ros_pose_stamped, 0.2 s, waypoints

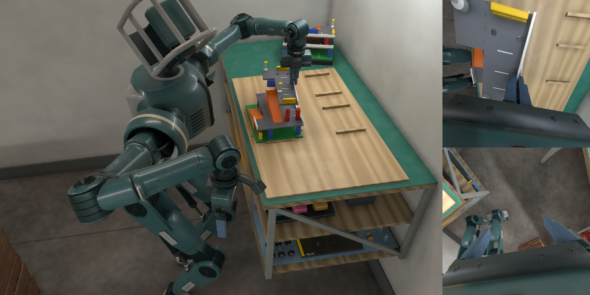R 287 -385 257, 0 0 -100, 0 -100 0, 110. L 402 335 212, 0 0 -100, 98 20 0, 3. Base. Camera 446 -1041 1071, -18 73 -66, 98 21 -4
right_pose: {position: {x: 0.2873, y: -0.3850, z: 0.2572}, orientation: {x: -1.000, y: 0.000, z: 0.000, w: 0.000}}
right_gripper: {position: 0.1100}
left_pose: {position: {x: 0.4018, y: 0.3349, z: 0.2118}, orientation: {x: 0.634, y: 0.774, z: 0.000, w: 0.002}}
left_gripper: {position: 0.0031}
base: {forward: 0.0000, left: 0.0000, turn_left: 0.000}

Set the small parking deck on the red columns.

left_pose: {position: {x: 0.3901, y: 0.3632, z: 0.1948}, orientation: {x: 0.582, y: 0.813, z: -0.003, w: -0.001}}
left_gripper: {position: 0.0000}
base: {forward: 0.0000, left: -0.0001, turn_left: 0.000}
